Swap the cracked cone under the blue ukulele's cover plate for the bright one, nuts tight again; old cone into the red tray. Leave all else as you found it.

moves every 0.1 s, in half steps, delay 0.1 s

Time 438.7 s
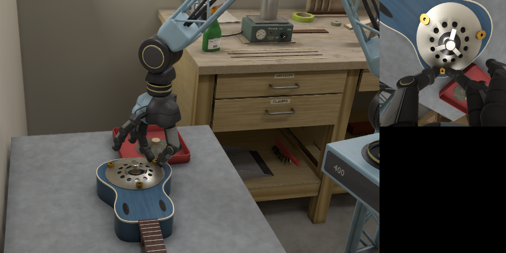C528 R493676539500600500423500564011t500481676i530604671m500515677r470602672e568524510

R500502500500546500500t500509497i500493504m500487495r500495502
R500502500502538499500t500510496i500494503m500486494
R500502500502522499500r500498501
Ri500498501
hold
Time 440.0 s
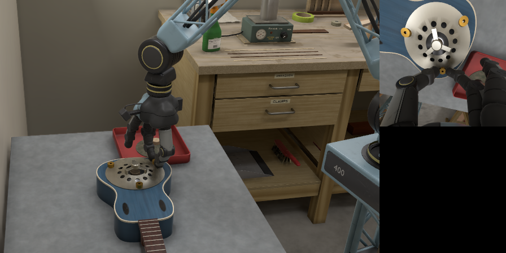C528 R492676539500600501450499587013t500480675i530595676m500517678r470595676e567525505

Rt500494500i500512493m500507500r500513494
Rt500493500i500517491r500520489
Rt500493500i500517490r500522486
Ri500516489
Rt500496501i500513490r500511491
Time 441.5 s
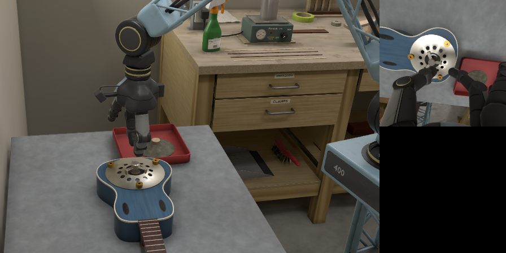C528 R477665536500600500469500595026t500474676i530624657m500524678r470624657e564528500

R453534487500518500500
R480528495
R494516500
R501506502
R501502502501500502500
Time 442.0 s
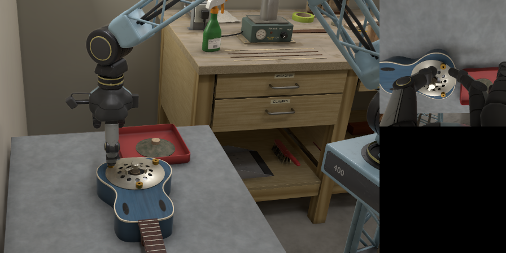C528 R465671533501600500484500599026t500474676i530624657m500524678r470624657e554536497

hold
R502500499
hold
hold
R500506500t500502500m500499501
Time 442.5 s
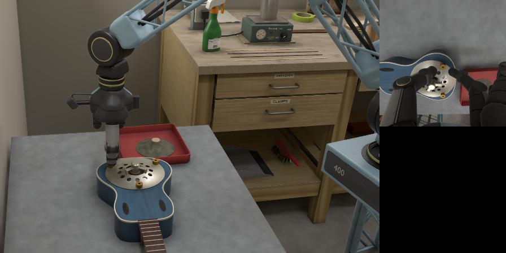C528 R465671533500600500484500599026t500474676i530624657m500524678r470624657e554536497

R501512502m500499500
R501520502t500505498i500497503m500493498r500497503
R500520500t500501500i500501500m500498500r500501500
R500518500t500503499i500499501m500496499r500499501
R500512500t500500501i500501499m500501501r500501499
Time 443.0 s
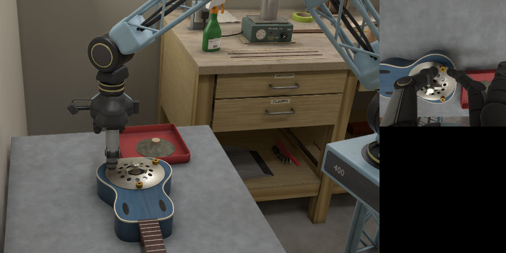C528 R465675533500600500484500599019t500477675i530624658m500520677r470625657e552538497

R500506500t500503501m500498501
Rt500504501m500497501
Rt500505500m500496500
Rt500501500m500499500
Rt500504498i500500499m500493497r500501499
Rt500508497i500497503m500487495r500498502
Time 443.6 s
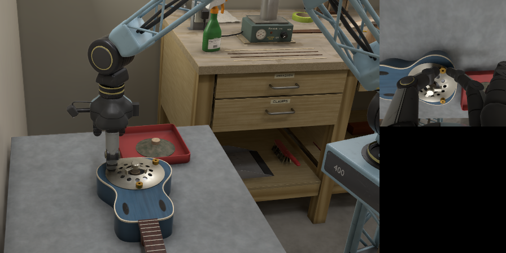C528 R465676533500600500484500599014t500481676i530623659m500518678r470622659e551538497

Rt500510496i500493506m500484494r500493505
Rt500510496i500492506r500492507
Rt500510496i500492506r500492506
R500500500500502500500i500493505r500495503
R500500500500514500500i500493505r500496503
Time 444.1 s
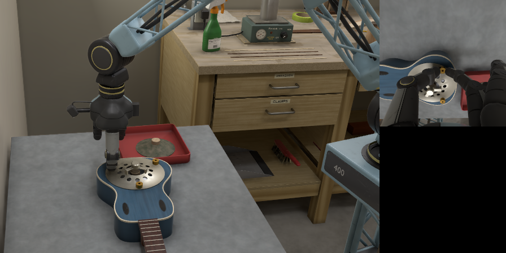C528 R465676534500600500484500599010t500482675i530613667m500516677r470612667e551538497

R500502500500526500500i500494504r500495503
R500502500500538500500
R500502500500546500500i500499500m500485494r500498501
R500502500500550500500i500499500r500497502
R500502500500550500500i500498501r500496502
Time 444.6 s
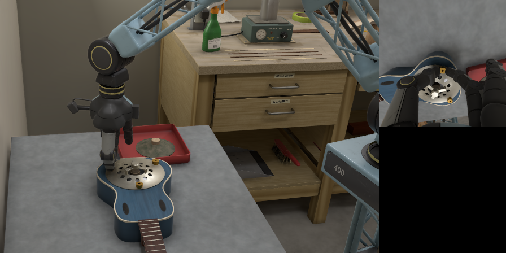C528 R465676533500600500509500600010t500482675i530605672m500516677r470606671e551539494

R498502501500548500500i500495503r500497502
R498502501500542500500
R500502500500526500500r500498501
Rt500505498i500499500m500492497r500501499
Rt500503500i500503498m500495499r500505497
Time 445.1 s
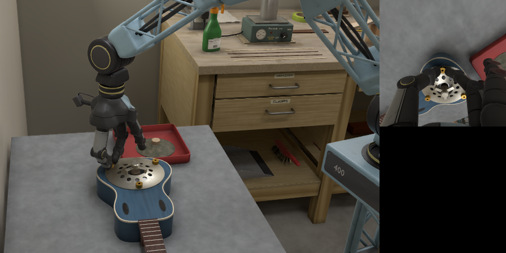C528 R465676533500600500544500590008t500483675i530601674m500515677r470602674e550541489

Ri500505496
R500500500t500503499i500507496r500505496
Ri500507496r500506496
Ri500505497r500504497
Rt500504499i500503498m500493498
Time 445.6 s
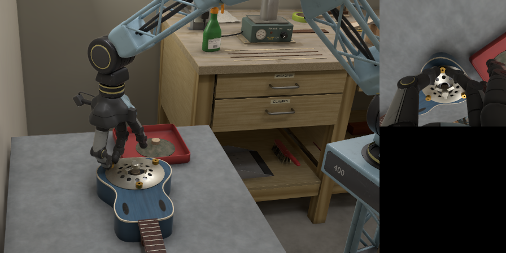C528 R465676533500600500545500589009t500483675i530608670m500515678r470608670e550541489

R500500500
hold
Ri500501499
hold
Rm500494498
Rt500502499m500497499
Rt500499500m500500501
Ri500500501m500501500
Rt500499500
Rt500499500i500499501m500501499
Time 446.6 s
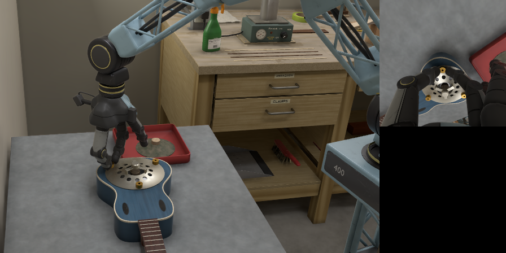C528 R465676533500600501545500589011t500482676i530612667m500516679r470611668e551541489

Rt500498500i500500499m500502500
Rt500494500i500503498m500506500r500502499
Rt500491500i500508494m500507500r500508494
Rt500494500i500509493m500505500r500510492
Rt500497500r500510492
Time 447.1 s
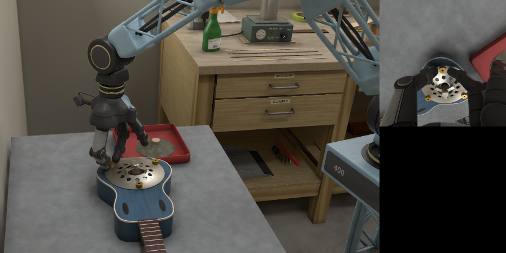C528 R465676533500600501545500589023t500476676i530616664m500522678r470615665e550541489

Ri500505496
Ri500505496r500504497
Ri500505496r500502498
Ri500505495r500501499
R500498500
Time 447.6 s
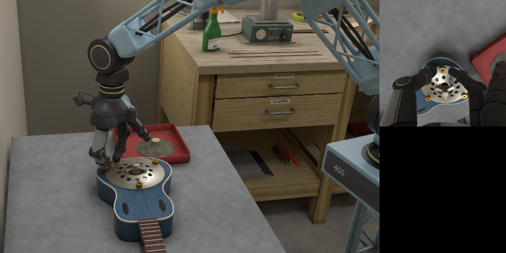C528 R465676533500600501545500589026t500474676i530621660m500523678r470623658e550541489

R500496500i500504496r500504496
R502488499t500497500i500503497m500503500r500504496
R506476498501498502500t500499500i500503497m500501500
R521458494501490510500t500497500m500503500r500504496e547462490
R545440490504478522500t500495500i500503497m500505500r500503497e585438476
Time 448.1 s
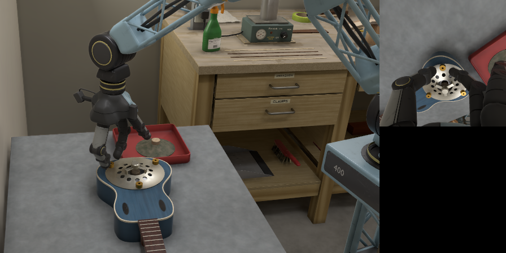C528 R466672533499600501544500590029t500473676i530619662m500525678r470622660e552540489

R562432486506470530500t500497500i500503497m500503500e612428469
R564434483508470531500t500495500i500506495m500505500e617432474
R559440487508472529500t500499500m500501500e615438489
R553444488508474525500t500496500i500508493m500504500r500503497
R549450489510478522500t500494500i500503497m500505500
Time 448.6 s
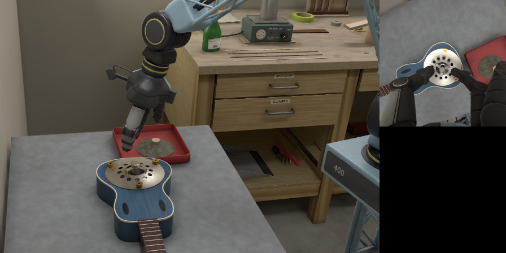C528 R480656529473596502519503598039t500468676i530623659m500530678r470621660e579523484

R535464491508484516500m500505500
R521478494504490509500r500503497
R507492496
R502498499500498500500
Rr500503497
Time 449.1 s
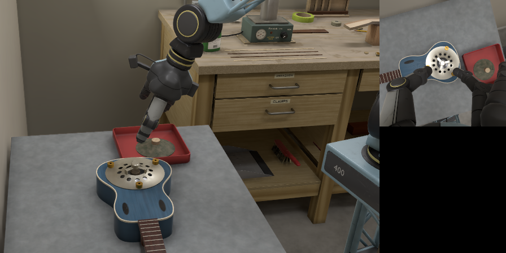C528 R486649528463593503508500600049t500462676i530624657m500535678r470619662e596513491

hold
Rr500503497
Rr500503497
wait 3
Rr500506495
hold
hold
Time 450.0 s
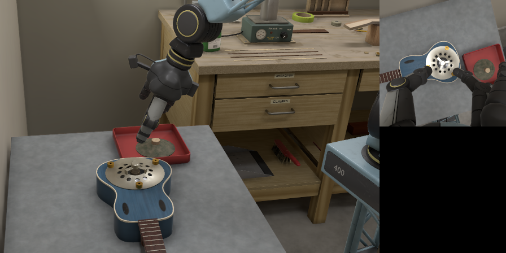C528 R486649528463593503508500600050t500462676i530624657m500535678r470617664e596513491

Rr500505496
Rr500505496
Rr500505496
Rr500504496
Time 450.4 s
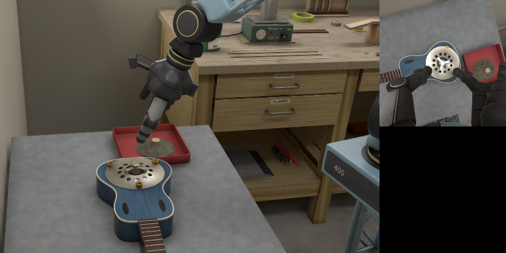C528 R486649528463593503508500600050t500462676i530624657m500535678r470621660e596513491

done
